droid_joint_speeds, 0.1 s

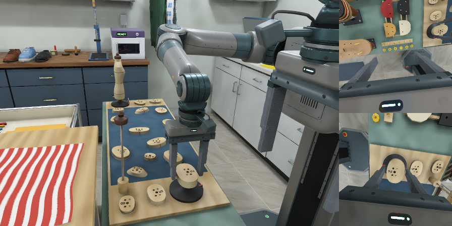R joints 96 8 -103 99 93 -77 2, 533 64 80, 0 0 -100, 100 -2 0, 72. L joints 109 64 -84 119 -71 106 -121, 474 353 297, 0 0 -100, 0 -100 0, 128. Torso joints 666. Base. Camera 741 579 509, -25 -88 -40, -96 26 3

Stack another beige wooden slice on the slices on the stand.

[0.05, 0.05, 0.03, 0.05, 0.05, -0.04, -0.01, 0.44, 0.00, 0.00, 0.00, 0.00, 0.00, 0.00, 0.00, 0.00, 0.001, 0.000, 0.000, 0.00]
